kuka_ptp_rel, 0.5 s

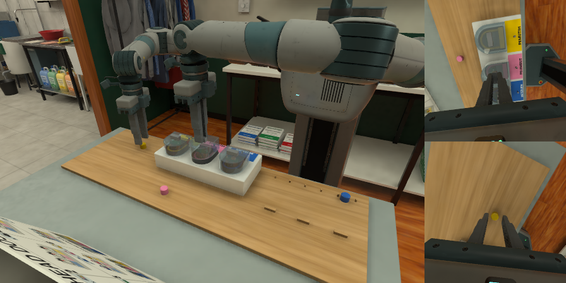R joints 104 75 -105 112 -87 87 104, 505 -476 902, 0 0 -100, -93 -37 0, 36. L joints 103 -11 -90 80 -77 92 8, 500 -207 989, -1 4 -100, -99 -12 0, 12. Torso joints 634. Camera 971 186 1327, -69 -52 -50, -59 81 -3

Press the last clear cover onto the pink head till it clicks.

L: PTP_REL {A1 -0.34, A2 0.57, A3 -0.26, A4 1.08, A5 -0.41, A6 -0.49, A7 0.52}
L: GRIP(0.0)
